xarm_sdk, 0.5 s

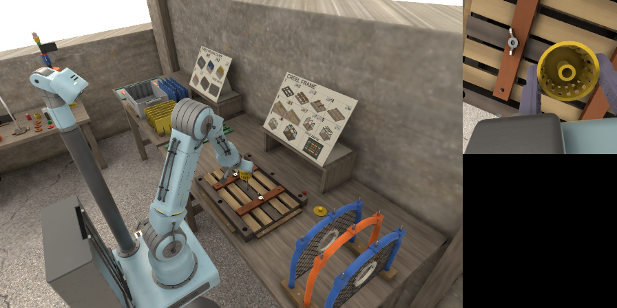R 490 201 150, 47 30 -83, 52 -86 -1, 52. Base. Camera -10 -622 950, 39 70 -60, 84 -54 -8
arm.set_servo_cartesian([490.4, 200.8, 150.5, -179.4, -34.0, 30.8])
arm.set_gripper_position(617)
base.move(0.0, 0.0, 0.0)

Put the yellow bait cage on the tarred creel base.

arm.set_servo_cartesian([490.5, 199.4, 141.5, -179.4, -34.1, 30.8])
arm.set_gripper_position(585)
base.move(0.1, 0.0, 0.0)
